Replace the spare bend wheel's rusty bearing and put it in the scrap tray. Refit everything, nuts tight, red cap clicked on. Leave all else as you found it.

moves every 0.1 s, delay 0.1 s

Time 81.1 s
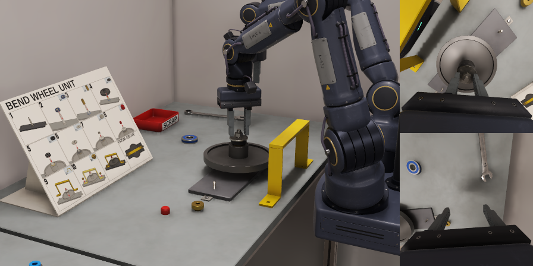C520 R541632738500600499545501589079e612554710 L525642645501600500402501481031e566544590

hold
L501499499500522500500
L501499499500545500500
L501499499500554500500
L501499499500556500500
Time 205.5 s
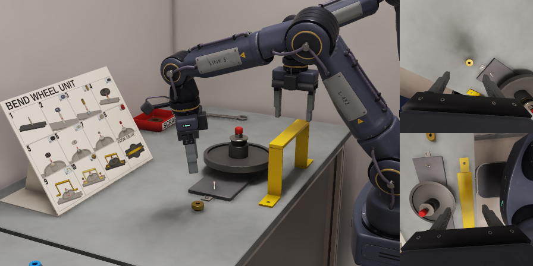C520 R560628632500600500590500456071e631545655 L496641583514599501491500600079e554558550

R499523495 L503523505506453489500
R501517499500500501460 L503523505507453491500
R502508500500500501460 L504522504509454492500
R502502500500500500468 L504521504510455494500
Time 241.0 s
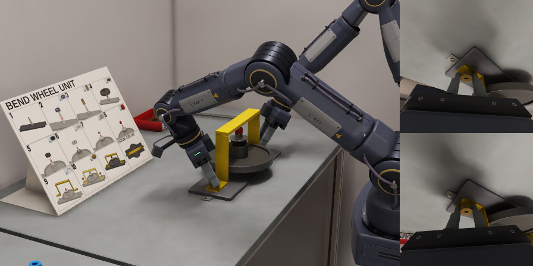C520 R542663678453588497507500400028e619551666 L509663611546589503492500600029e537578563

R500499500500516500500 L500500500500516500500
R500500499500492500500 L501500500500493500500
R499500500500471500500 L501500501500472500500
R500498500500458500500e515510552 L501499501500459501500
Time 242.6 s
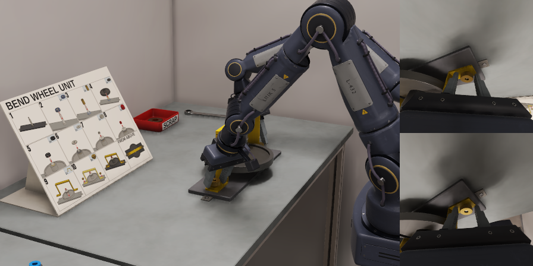C520 R543663678528588463579501561038e596579683 L508663611472589537421501439038e567551561

R501500498500497500500 L500499500500497501500
R501500498501521500500 L502500501500521500500
R500500499500537500500 L502500501500538500500
R500500498500548500500 L502500501500549500500
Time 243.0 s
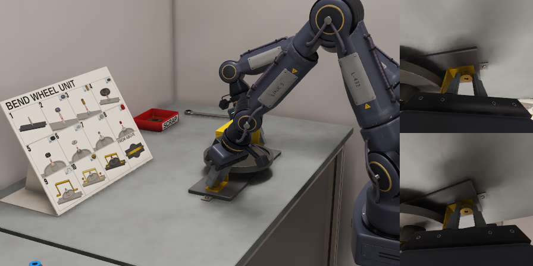C520 R543663678531588465574500567028e595579682 L508663611468588535426500432029e569551564

R500500498500556500500 L502500501500556500500
R500500499500560500500 L503500502500560500500
R499500499499560500500 L503500502500561500500
R499500499499559500500 L503500501501561500500e465531503
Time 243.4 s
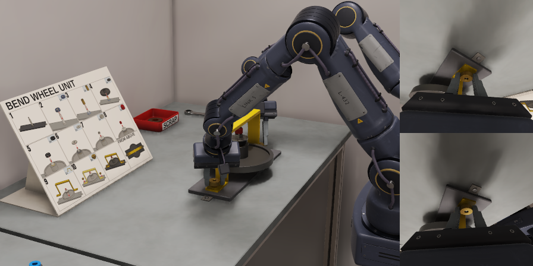C520 R543663678498588453600500495028e608569685 L508663611502589546400500503029e554558549

R499500500500559500500 L502500501501561500500
R499500500500561500500 L502500501501562500500
R500500500500559500500 L502500500501560500500
R500500500500556500500 L502500500501557500500
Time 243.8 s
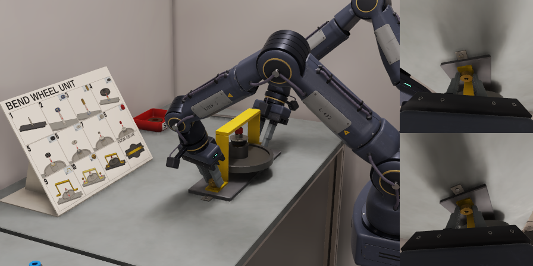C520 R542663678462588472560500420028e619557678 L509663611537589527440501580029e541571554

R500500500500550499500 L502500500501551500500
R500500500500544499510 L501500500501545500510
R500500500500530500500 L501500500501531500509
R500499500501513500500 L501500500500514500500
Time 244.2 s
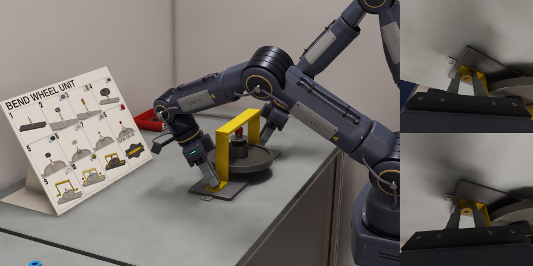C520 R542663678453588505489500401028e616550657 L509663610546588495511500599029e535580565

hold
R500499499500499500500
hold
hold
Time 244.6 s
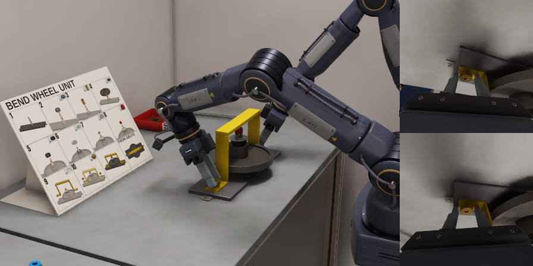C520 R542663679454588511477500403038e614550651 L509663611546588489523500597038e535581567

hold
hold
hold
R501500499500482500500 L501499500500482500500
R501500499500464500500 L501499500500464500500
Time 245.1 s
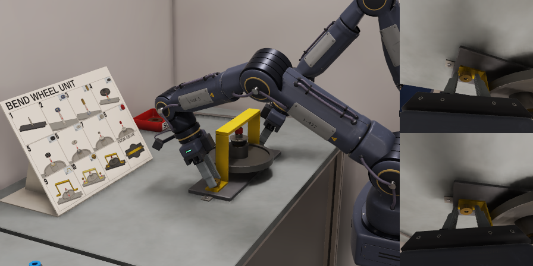C520 R542663678454588510480500402038e614550652 L509663611546588490521500598038e535581567

R501498501500453501500 L500499501500452500500
R500497499500447500500 L501499501500447500500
R501498499500440500500 L500499500500441500500
R501499499499439501500 L500499500501440501500
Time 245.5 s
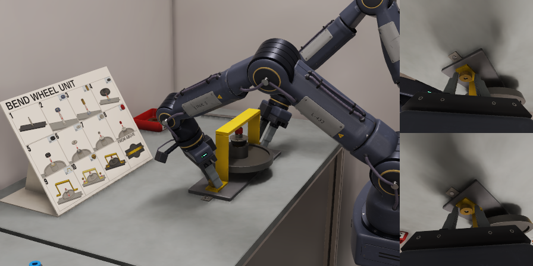C520 R542663678460589478549501413038e620555673 L509663611541588522451501587038e538574557

R502499499499439501500 L499499500500439501500
R502499499499439500500 L499498500500439500500
R502500499500439500500 L499499500500439500500
R503500499500440500500 L499499499500440500500
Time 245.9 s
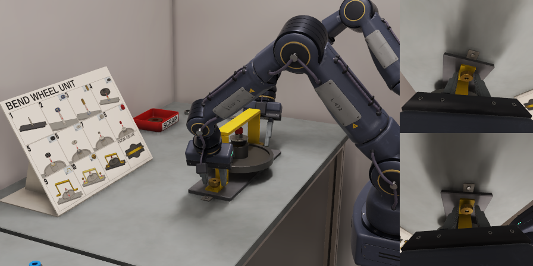C520 R542663678492588454599500484038e612566685 L508663612508589546401500516038e550561549

R503500499500442500500 L500499499500442500500
R502499499500448499500 L500499499500448501500
R502499500500454499481 L500499499500454501482
R501499500500467500500 L500499500500467501500
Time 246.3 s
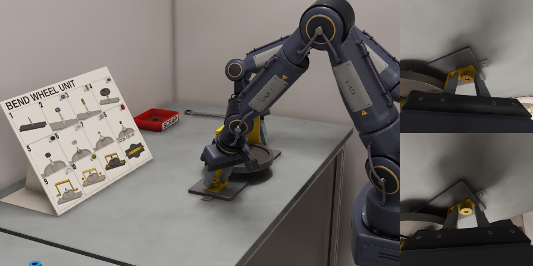C520 R543663678528588462580500560038e598578684 L508663611473589538420501440038e564552557

R501500499500485500500 L499498500499484501500
R501500498500508500500 L500500500499507500500
R501500498500529500500 L501500501500529500500
R501500498500542500500e522487514 L502500501500543500500
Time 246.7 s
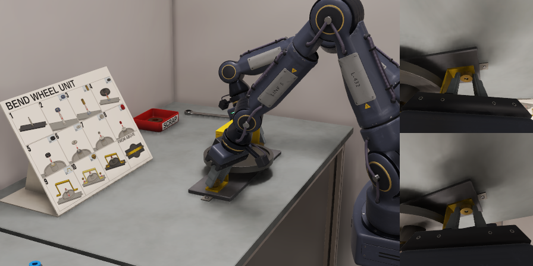C520 R543663678532588465573500568029e594580682 L508663611468588534427500431029e571550566

R500500498500550500500 L502500501500551500500e464517461
R500500498500557500500 L502500501500557500500
R500500498500561500500 L503500502500561500500
R500500499500560500500 L503499501501561500500
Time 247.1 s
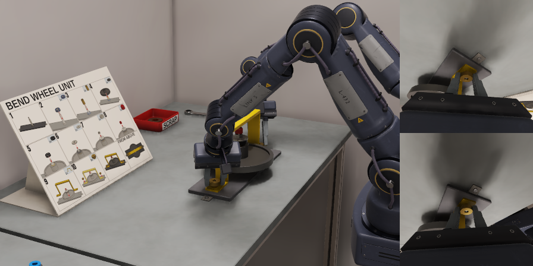C520 R543663678499588453600500499029e606572687 L508663611500589546400500500029e556556550

R499500499500560500500 L503499501501562499500
R499500499500559500500 L502500501501561499500
R499500500500561500500 L502500501501562500500
R499500500500560500500 L502500500501561500500
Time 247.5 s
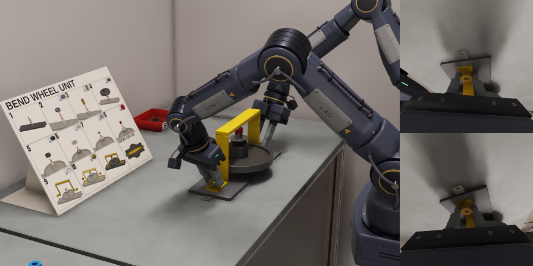C520 R542663678463588471562500422029e619559681 L509663611536589529437501578029e543568553

R500500500500554500500 L502500500501555500500
R500501500500549500500 L501500500501550500500
R500500500500540500510 L501500500501541500510
R500500500500522500509 L501500500501523500509
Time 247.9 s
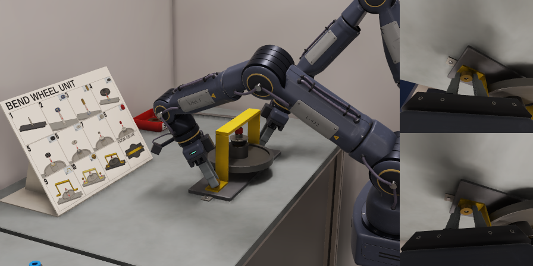C520 R542663678453588505490500400029e618551662 L509663610547588495509501600029e536579564

R500500499500502500500 L501500500501503500500
R500500499500478500500e508504532 L501500501500479500500
R500500499500461500500 L501499501500462500500
R500498500500450500500 L501498501501451500500
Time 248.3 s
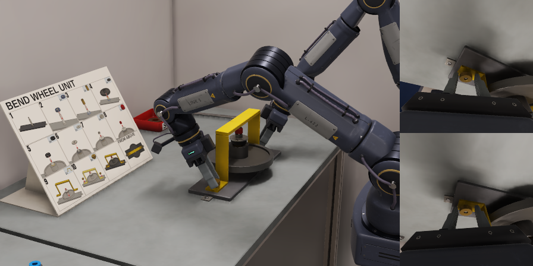C520 R542663678453588501497500400038e616551658 L509663611547588499501501600038e536580566

R500498499500442501500 L500499500501444500500
R500498499500439501500 L500499500500441500500
R501498499500439500500 L500499501500440500500
R502499499499439500500 L499499500500440500500
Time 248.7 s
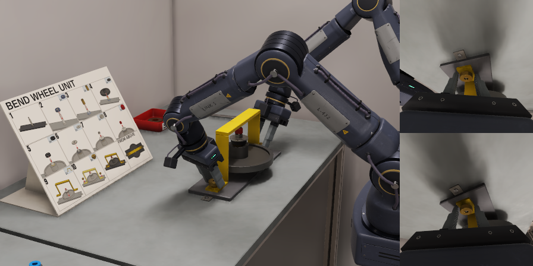C520 R542663678467588467572501431038e619558678 L509663611532588534428500569038e541570554

R502500499499440500500 L499499500500440500500
R502500500500440500500 L499499500500441501500
R502499500500440500500 L499499499500441501500
R502499499500444500500 L499499499500444500500
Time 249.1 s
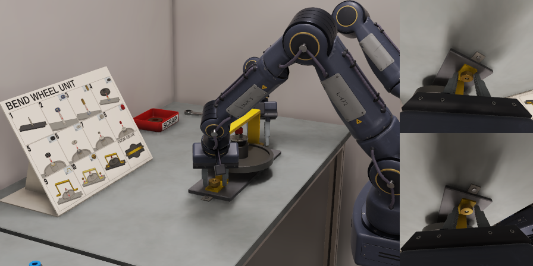C520 R543663678500588453600500501038e607570686 L508663612500588547400500499038e554558550

R502500499500451500500 L500499499500450500500
R502500500500456500482 L500499499499456500482
R502499500500472500500 L500498500499472501500
R501499499500488500500 L500498501500488501500
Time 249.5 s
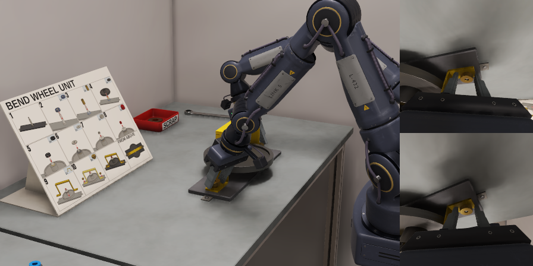C520 R543663678534588468568501573038e595580683 L508663611467589532431501427038e569551564

hold
hold
hold
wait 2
R501500499500518500500 L502501501499519500500
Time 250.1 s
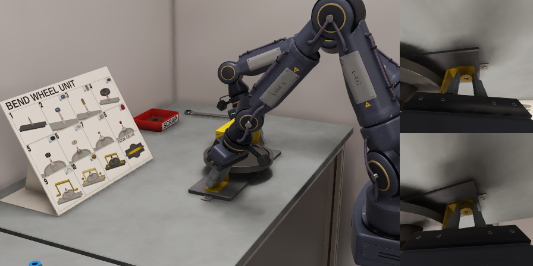C520 R543663678535588469565501576028e593580682 L508663611464588530435500424029e572550569

R501500498500537500500 L502501501499537500500
R500500498500548499500 L503500501500548499500
R500500498500552499500 L503500501500553499500
R500500498500556500500 L503500501500557500500
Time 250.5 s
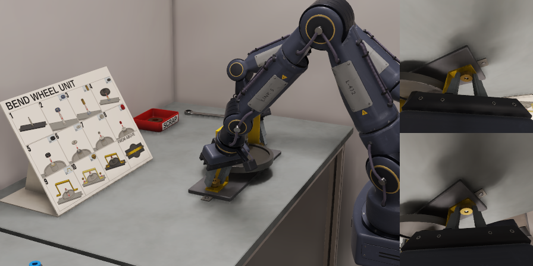C520 R543663678523588459587501550028e600576685 L508663611476589540414499450029e562553555

R500500499500557500500 L503500501501558500500
R499500499499557500500 L503500501501559500500
R499500499500559500500 L502500501501560500500
R499500500500557500500 L502500501501558499500e468534515
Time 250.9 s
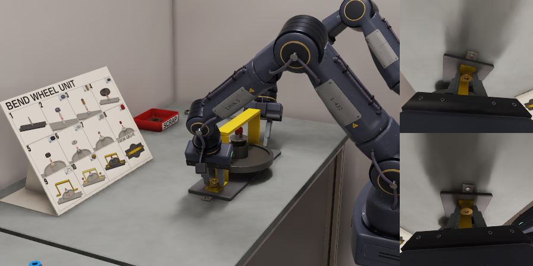C520 R542663678481588457592500460028e613564684 L508663611518589542408500539029e548563550

R500500500500557500500 L502500500501558499500
R500500500500555500500 L502500500501557499500
R500500500500551500500 L501500500501553500500
R501500500499545499500 L500501499501546501500
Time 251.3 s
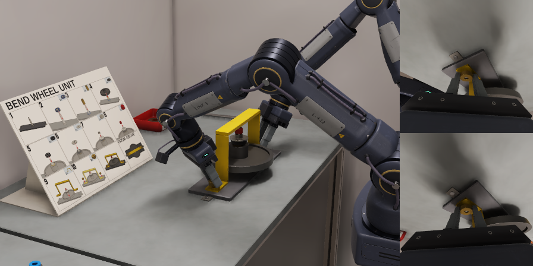C520 R542663678455588485532501405029e620554672 L509663611545588515467501594029e537576558

R501499500499531500500 L500500500501531501500
L500500500501515500500
hold
hold
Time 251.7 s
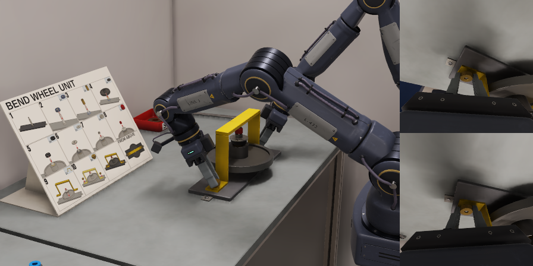C520 R542663678453588506488500401029e616550658 L509663610547588495511500599029e535581565

hold
R501499499500506499500 L501500501500501501521
R501499500500511499500
R501499499500509500500
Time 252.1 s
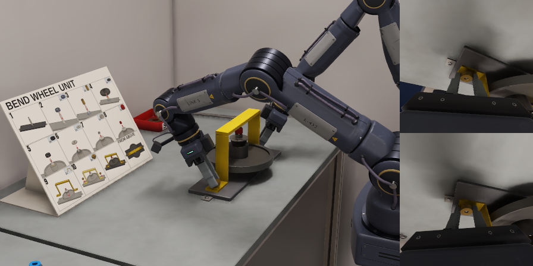C520 R542663678453588507486500401029e615550656 L509663610547588494512501599029e535581565

L501498501501500500500
L501487501
L501473501
L501454501
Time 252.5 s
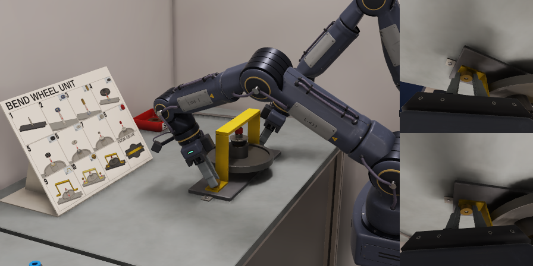C520 R542663678454588510479501402028e614550652 L509663610547588494512501599029e535580565

L500445499
L500450494500500501500
L501453489500500503540
L503460477500500506540
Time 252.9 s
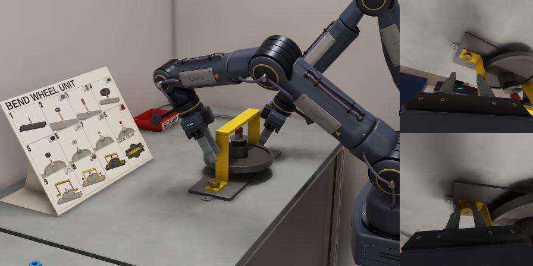C520 R542663678454588511479501402028e614550652 L509645611546589495512500599050e540573563

L504468465500500508540
L503481455501500511532
L503491451501500512500
L504497450501500512500
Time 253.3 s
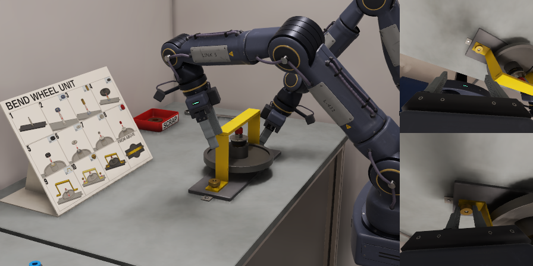C520 R542663678454588511479501402028e614550652 L510629597535594496512500599094e550561552

L504500455501500511500
L503506466501500509500
L502511481500500505500
L501508492500500502500
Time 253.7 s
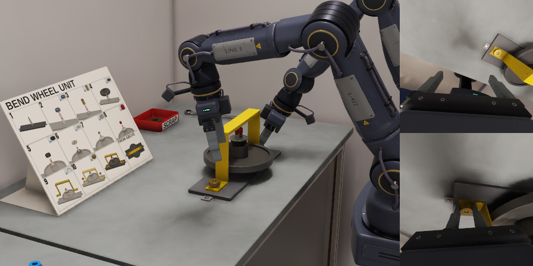C520 R542663678454588511479501402028e614550652 L511630579520598498512500599110e563553538

hold
hold
hold
R501499499500501500521
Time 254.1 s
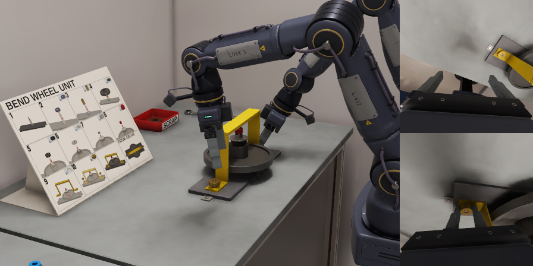C520 R542663678454588511479501402028e614550652 L511632577518598498512500599110e564553537

hold
hold
hold
R501500501500500500500 L501500500
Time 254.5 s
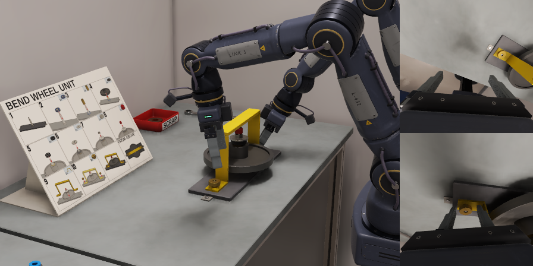C520 R542663678454588511478501402049e614550651 L511632577518598498512500599110e564553537

hold
R501491501
R501477500
R503463501500494500500
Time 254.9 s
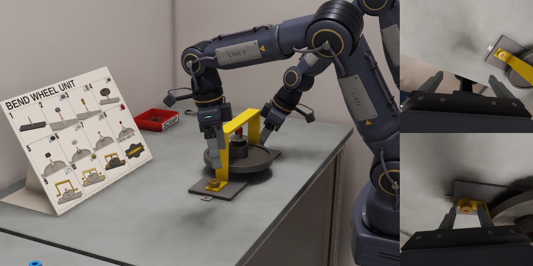C520 R542661678454588511478501402049e615550651 L511632577518598498512500599110e563553537

R507453504499485498500
R514456509500474496540
R519466512500463494540
R522479514501457493540
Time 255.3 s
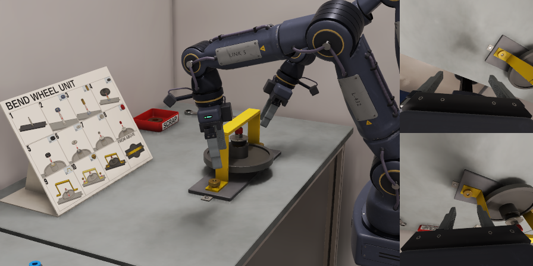C520 R546644680457590498505501400049e627545652 L511632577518598498512500599110e563553537

R523487515502454494540
R523491514503454494540
R523491514504454494500
R523492513505455495500
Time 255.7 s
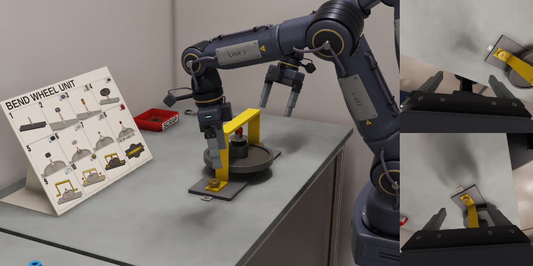C520 R555638687474594478566501425105e631547663 L511632577518598498512500599110e563553537

R523492512505455496500
R523492513506454497500
R522492513507455499500
R522492513507456500500
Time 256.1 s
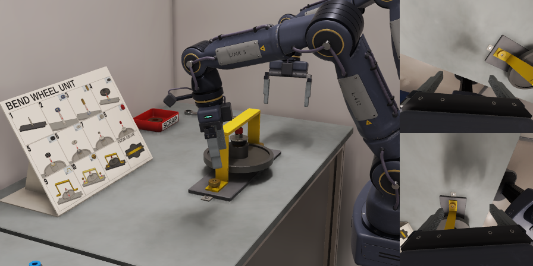C520 R565635692495597476598500481109e629549667 L511632577518598498512500599110e563553537

R520492512506460500500
R515494509504470500500
R508497504502486500500
hold
